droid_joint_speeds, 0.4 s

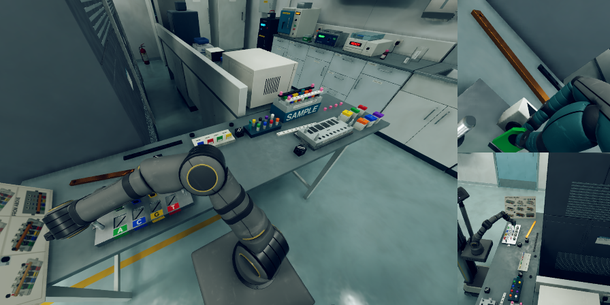R joints -18 35 55 93 -79 70 101, 412 377 76, 15 -1 -99, 99 -5 15, 0, tips 12 33 105, 14 45 106, 6 37 55. Torso joints 490. Base. Camera 11 123 583, 62 -32 -72, -45 -89 0

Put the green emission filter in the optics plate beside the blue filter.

[0.02, -0.01, 0.00, 0.01, 0.01, -0.01, 0.00, 1.00, 0.000, 0.000, 0.000, 0.000, 0.000, 0.000, 0.000, 0.000, 0.000, 0.000, 0.000, 0.000, 0.000]
